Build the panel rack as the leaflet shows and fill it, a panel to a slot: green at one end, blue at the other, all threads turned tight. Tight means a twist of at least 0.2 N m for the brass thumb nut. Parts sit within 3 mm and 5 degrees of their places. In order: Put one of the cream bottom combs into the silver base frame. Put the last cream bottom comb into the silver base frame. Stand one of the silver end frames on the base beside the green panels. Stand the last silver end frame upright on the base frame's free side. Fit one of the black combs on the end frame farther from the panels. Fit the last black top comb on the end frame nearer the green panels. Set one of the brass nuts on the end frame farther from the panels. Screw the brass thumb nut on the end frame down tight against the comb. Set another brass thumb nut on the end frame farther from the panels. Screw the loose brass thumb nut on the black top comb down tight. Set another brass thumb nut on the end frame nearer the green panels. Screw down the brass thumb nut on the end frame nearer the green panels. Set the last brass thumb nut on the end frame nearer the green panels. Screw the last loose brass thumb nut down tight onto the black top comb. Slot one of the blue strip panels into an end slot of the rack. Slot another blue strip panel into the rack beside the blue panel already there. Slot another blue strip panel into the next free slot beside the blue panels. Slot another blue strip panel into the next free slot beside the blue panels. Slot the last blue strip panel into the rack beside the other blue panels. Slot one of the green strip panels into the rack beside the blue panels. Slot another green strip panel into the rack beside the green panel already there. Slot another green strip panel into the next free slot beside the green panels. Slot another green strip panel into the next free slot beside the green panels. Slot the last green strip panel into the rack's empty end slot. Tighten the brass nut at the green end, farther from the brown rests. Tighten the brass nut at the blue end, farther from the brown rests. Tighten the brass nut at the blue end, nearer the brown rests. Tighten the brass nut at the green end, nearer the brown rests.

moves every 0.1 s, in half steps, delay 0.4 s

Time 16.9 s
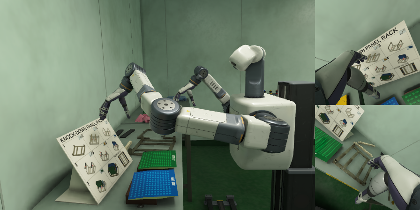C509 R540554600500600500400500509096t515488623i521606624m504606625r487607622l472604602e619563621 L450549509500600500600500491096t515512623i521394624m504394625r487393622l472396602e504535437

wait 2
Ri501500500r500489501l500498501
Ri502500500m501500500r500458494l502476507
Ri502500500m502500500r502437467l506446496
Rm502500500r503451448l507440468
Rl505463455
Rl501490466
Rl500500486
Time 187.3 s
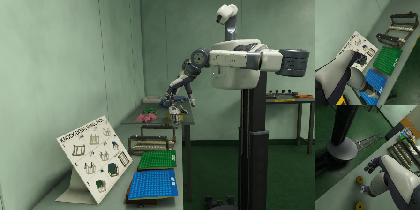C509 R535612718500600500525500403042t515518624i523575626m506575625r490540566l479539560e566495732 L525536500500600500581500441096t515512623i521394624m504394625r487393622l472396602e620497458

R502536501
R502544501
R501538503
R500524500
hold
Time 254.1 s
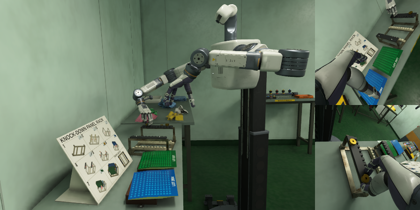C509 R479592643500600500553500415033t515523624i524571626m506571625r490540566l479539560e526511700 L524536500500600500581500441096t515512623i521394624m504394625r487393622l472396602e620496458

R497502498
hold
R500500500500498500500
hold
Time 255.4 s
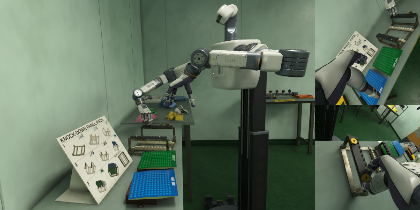C509 R478592644500600500554500416022t514528625i524566625m506565626r490540566l479539560e526511700 L525536500500600500581500441096t515512623i521394624m504394625r487393622l472396602e620497458

Rr500500497l501500497
R500500500500508500500i498486495r500500497l501501497
R500500500500528500500t503533486i498485494m500485493r500500497l501500497
R502500501500546500500r500500497l500500498
R502500501500556500500t504534485i497484494m499484492r500500497l500500498
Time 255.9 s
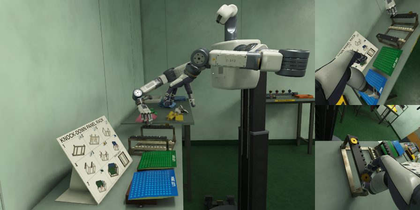C509 R478592644500600500554500416019t515530624i524564625m506563625r490540564l479539558e525511700 L525536500500600500581500441096t515512623i521394624m504394625r487393622l472396602e620497458

R500498500500552500500t506535484m499482492r500501497l500500498
R498498499500530500500t509537482i497484494m499480490l500501498
R497498501500512500500t512540479i496482493m499478488r500501498
Rm499477488l500501499
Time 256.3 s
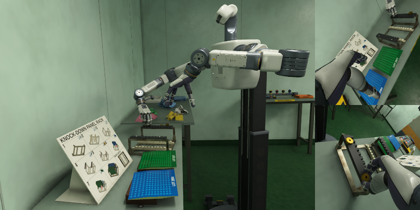C509 R478592644500600500539500408017t514530624i525563624m506563625r490540561l479539555e528511703 L525536500500600500581500441096t515512623i521394624m504394625r487393622l472396602e620497458

Rt513539480r499501499l500501499
Rt512537481i496479491m504482491
Rt512536482m506484492r499501499l500501499
Rt512534483r500501499
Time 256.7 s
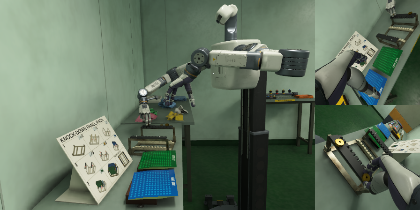C509 R479592644500600500517500401016t509532623i525562624m504564625r491541558l479540552e532510708 L525536501500600500581500441096t515512623i521394624m504394625r487393622l472396602e620497458

R503498499t511533485i496482493m503485493r500502499
Rt508532486m499488495
Rt506529487i496482493m499491496
Rt506527489i496482494m501493497
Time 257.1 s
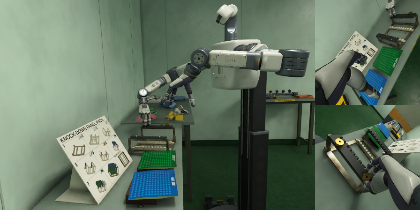C509 R478592644500600500516500401014t511533623i525564625m502560624r490542557l478541551e532510708 L525536500500600500581500441096t515512623i521394624m504394625r487393622l472396602e620497458

Rt506526490i497483494
Rt506527489
hold
Rt506528488
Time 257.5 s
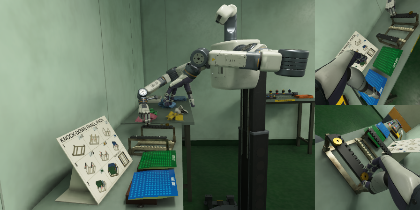C509 R478591644500600500516500401015t514532624i524565625m505558624r490543556l478542551e532510708 L524536500500600500581500441096t515512623i521394624m504394625r487393622l472396602e620497458

R507500500t506530487i497481493m499491496
Rt506531487
Rt507532486i496480492m500490495
R507500500500512500500
R507500500500530500500e514486519
R507500500500532500500
Rt508533485
R506500499499506497500i498480492m499489495
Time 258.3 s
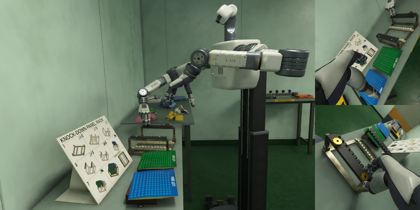C509 R478591644500600500516500401015t514532624i524565625m506559624r490543556l478542551e532510708 L524536500500600500581500441096t515512623i521394624m504394625r487393622l472396602e620497458

Rt510533485
hold
R506500499500500500500
Rt507522492i498487496m499493497
